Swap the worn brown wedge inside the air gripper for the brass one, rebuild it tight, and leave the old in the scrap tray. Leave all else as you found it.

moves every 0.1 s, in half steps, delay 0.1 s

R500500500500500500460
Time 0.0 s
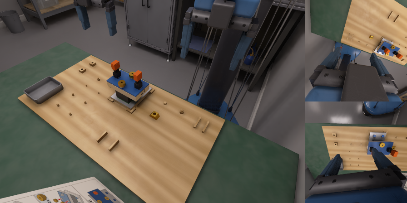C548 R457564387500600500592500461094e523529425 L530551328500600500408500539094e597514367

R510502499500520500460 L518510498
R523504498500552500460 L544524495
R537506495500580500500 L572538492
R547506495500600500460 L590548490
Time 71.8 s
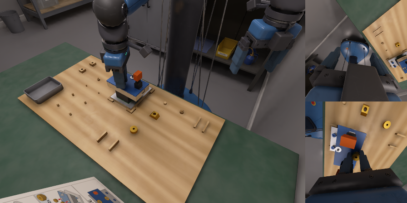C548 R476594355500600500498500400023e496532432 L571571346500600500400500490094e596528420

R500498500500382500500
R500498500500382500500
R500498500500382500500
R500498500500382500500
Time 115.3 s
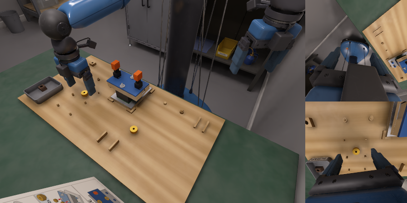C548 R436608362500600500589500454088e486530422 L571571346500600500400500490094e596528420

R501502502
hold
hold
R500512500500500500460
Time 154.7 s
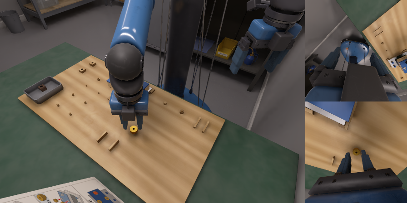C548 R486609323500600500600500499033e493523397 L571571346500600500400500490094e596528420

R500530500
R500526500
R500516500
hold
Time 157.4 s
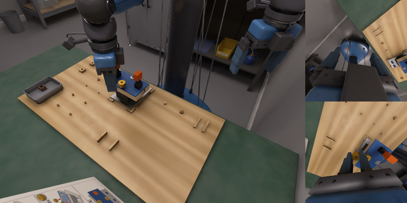C548 R472588350500600499468500595024e495532429 L570571346500600500400500490094e596528420

R554500576500398500500
R545504564500408500500
R530512545500428500500
R515514524500454500500
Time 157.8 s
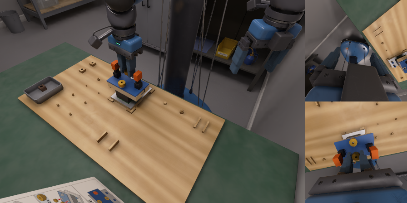C548 R482589365500600500414500550024e499532444 L571571346500600500400500490094e596528420

R505510509500480500500
hold
hold
R500500500
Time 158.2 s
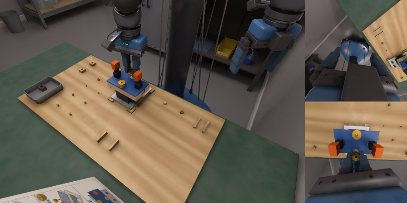C548 R483591367500600500407500537024e499532446 L570571346500600500400500490094e596528420

R500500500
hold
R500502500
R499508498
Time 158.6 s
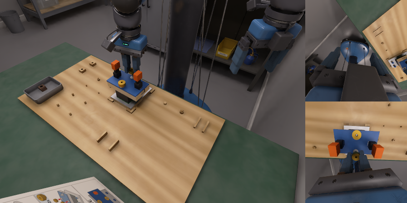C548 R483591367500600500407500537024e499532446 L571571346500600500400500490094e596528420

R499510498
R500510500
R501510502
R501510502
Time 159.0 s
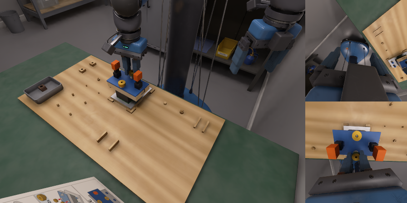C548 R483594367500600500407500537024e499532445 L571571346500600500400500490094e596528420

R500506500500526500500
R498502501500574500500
R498502501500606500500
R498502501500616500500
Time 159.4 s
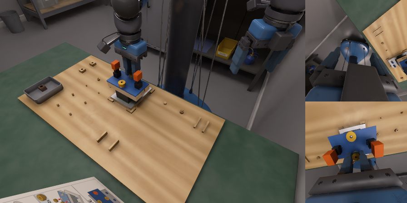C548 R483594367499600500434500575023e499532445 L571571346500600500400500490094e596528420

R498502501499620498500
R498502501499620498500
R498502501500618500500
R498502501500618500500
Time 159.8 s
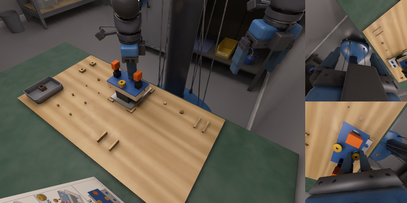C548 R484594367500600500507500600023e499532445 L571571346500600500400500490094e596528420

R498502501500620500500
R498502501500620500500
R498502501500618500500
R499502503500618500500
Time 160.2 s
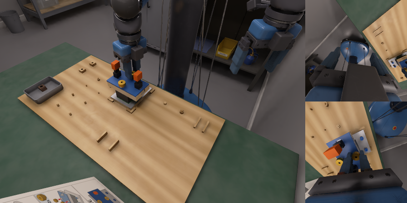C548 R483594367500600500582500557023e499532445 L571571346500600500400500490094e596528420

R499502503500620500500
R499502503500620500500
R499502503500618500500
R499502503500618500500
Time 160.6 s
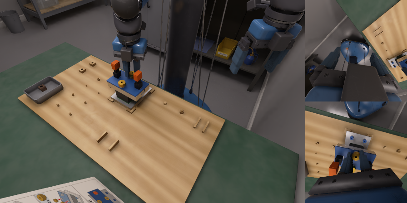C548 R483594367500600500592500461023e499532445 L571571346500600500400500490094e596528420

R499502503500620500500
R499502503500618500500
R499502503500618500500
R499502503500618500500
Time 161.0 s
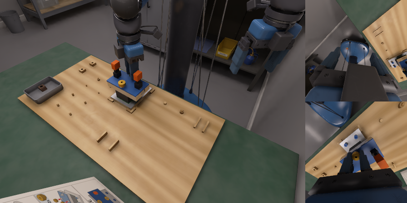C548 R483594367500600500537500407023e499532445 L571571346500600500400500490094e596528420

R501502502500618500500
R501502502500620500500
R501502502500618500500
R500502500500618500500
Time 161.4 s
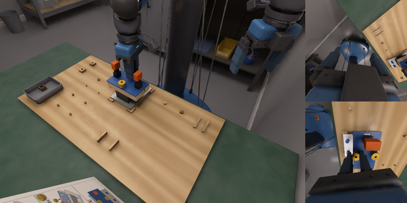C548 R483594367500600500451500413023e499532445 L571571346500600500400500490094e596528420

R500502500500592500500
R500502500498544501500
hold
hold
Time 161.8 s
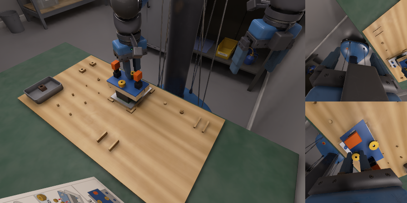C548 R483594367500600500413500450023e499532445 L571571346500600500400500490094e596528420

R500500500500500500500
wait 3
R500500500500500500515
R500500500500500500510
hold
hold
R500500500500496500500
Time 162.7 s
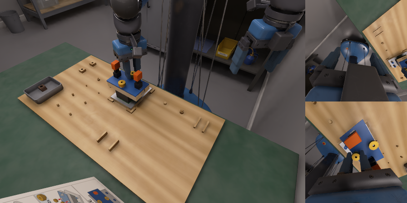C548 R483594367500600500413500450033e499532445 L571571346500600500400500490094e596528420

R500500500500460500500
R500502500500414500500
R500502500500388500500
R500500500500382500500
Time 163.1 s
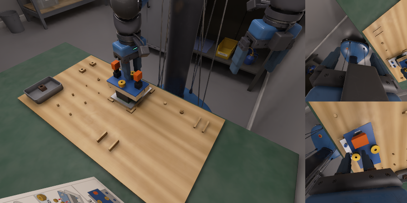C548 R483595367500600500442500418033e499532445 L571571346500600500400500490094e596528420

R500498500500382500500
R498498501500382500500
R498500501500382500500
R501500502500382500500
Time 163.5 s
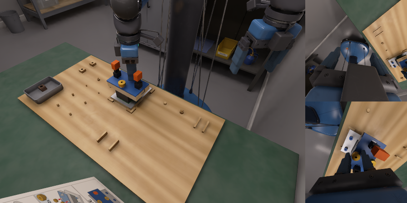C548 R483594367500600500528500404033e499532445 L571571346500600500400500490094e596528420

R501500502500382500500
R500500500500382500500
R500498500500384500500
R500498500500384500500
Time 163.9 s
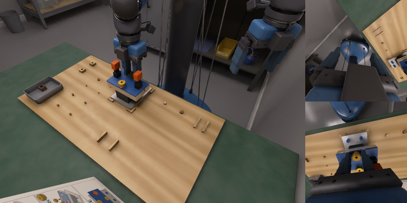C548 R483595367500600500593500462033e499532445 L571571346500600500400500490094e596528420

R500500500500382500500
R500500500500382500500
R500500500498382501500
R500498500498382501500
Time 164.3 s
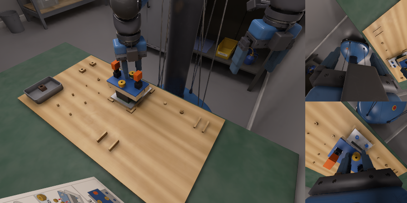C548 R483595367500600500592500539033e499532445 L571571346500600500400500490094e596528420

R500498500501382502500
R500500500501382502500
R500500500500384500500
R500500500500382500500
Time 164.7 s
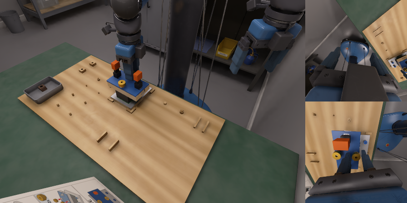C548 R483594367500600500516500599033e499532445 L571571346500600500400500490094e596528420

R500500500500382500500
R500500500500382500500
R500498500500384500500
R500498500500386500500
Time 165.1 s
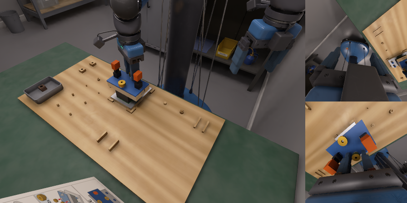C548 R483594367500600500433500574033e499532445 L571571346500600500400500490094e596528420

R500500500500422500500
R501500502500470500500
hold
hold
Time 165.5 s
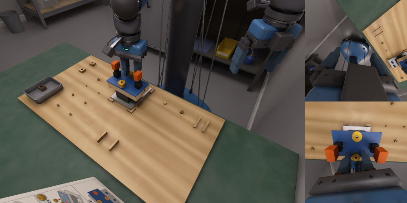C548 R483594367500600500407500537033e499532445 L571571346500600500400500490094e596528420

R500500500500500500467
hold
hold
hold
R500498500500504500500
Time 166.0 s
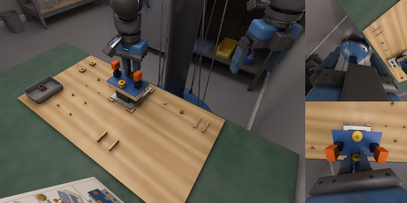C548 R483594367500600500407500537024e499532445 L571571346500600500400500490094e596528420

R500498500500540500500
R500498500500588500500
R500498500500612500500
R498498501500616500500
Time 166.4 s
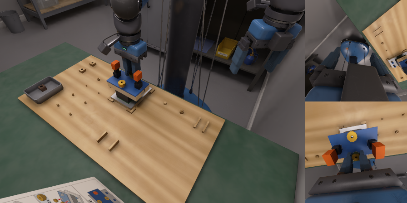C548 R483594367500600500432500573024e499532445 L571571346500600500400500490094e596528420

R498498501500618500500
R498498501500618500500
R498498501500618500500
R498498501500618500500
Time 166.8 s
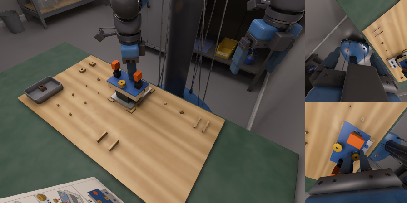C548 R483595367500600500514500599024e499532445 L571571346500600500400500490094e596528420

R498498501500618500500
R498498501500618500500
R498498501500618500500
R498498501500618500500
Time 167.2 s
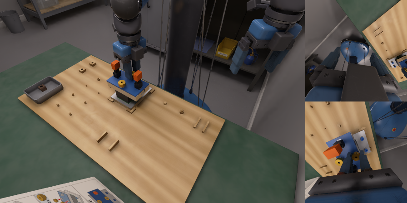C548 R483595367500600500580500560024e499532445 L571571346500600500400500490094e596528420

R498498501500618500500
R498498501500618500500
R498498501500618500500
R498498501500618500500
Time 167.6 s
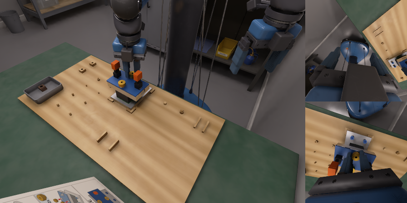C548 R483595367500600500597500475024e499532445 L571571346500600500400500490094e596528420

R500498500500618500500
R500498500500618500500
R500498500500618500500
R500498500500616500500
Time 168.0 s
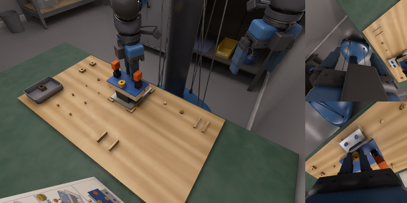C548 R483595367500600500530500405024e499532445 L570571346500600500400500490094e596528420

R500498500500618500500
R500498500500618500500
R500498500500618500500
R500498500500614500500
